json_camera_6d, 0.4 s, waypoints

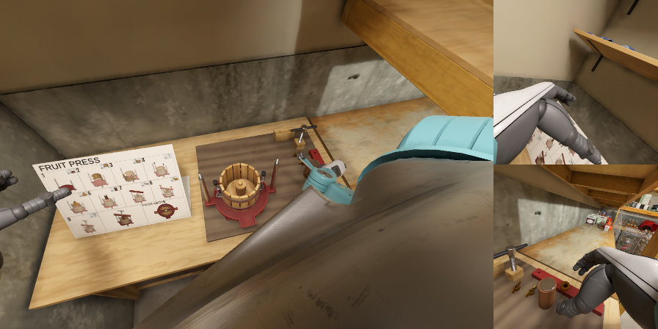R 268 17 756, -6 6 100, 94 -32 8, 69, tips 15 5 125, 22 89 126, 4 89 125. L -357 35 356, 24 -57 79, 97 21 -15, 96, tips 15 12 123, 21 -106 124, 4 -106 125. Base. Head -39 55. Camera 801, 0 -57 -82
{"right": {"position": [0.268, 0.017, 0.756], "rotation": [-0.326, -0.944, 0.040, 0.943, -0.322, 0.081], "gripper": 0.069, "thumb": [0.015, 0.005, 0.125], "index": [0.022, 0.089, 0.126], "middle": [0.004, 0.089, 0.125]}, "left": {"position": [-0.357, 0.035, 0.356], "rotation": [0.076, -0.797, -0.599, 0.967, 0.206, -0.151], "gripper": 0.096, "thumb": [0.015, 0.012, 0.123], "index": [0.021, -0.106, 0.124], "middle": [0.004, -0.106, 0.125]}, "base": [0.000, 0.000, 0.000], "head": [-0.686, 0.961]}

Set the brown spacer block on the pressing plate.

{"right": {"position": [0.279, 0.005, 0.819], "rotation": [-0.192, -0.981, -0.012, 0.973, -0.191, 0.130], "gripper": 0.069, "thumb": [0.015, 0.005, 0.125], "index": [0.022, 0.088, 0.126], "middle": [0.004, 0.089, 0.125]}, "left": {"position": [-0.358, 0.035, 0.356], "rotation": [0.076, -0.797, -0.599, 0.967, 0.206, -0.151], "gripper": 0.096, "thumb": [0.015, 0.012, 0.123], "index": [0.021, -0.106, 0.124], "middle": [0.004, -0.106, 0.125]}, "base": [0.000, 0.000, 0.000], "head": [-0.685, 0.961]}
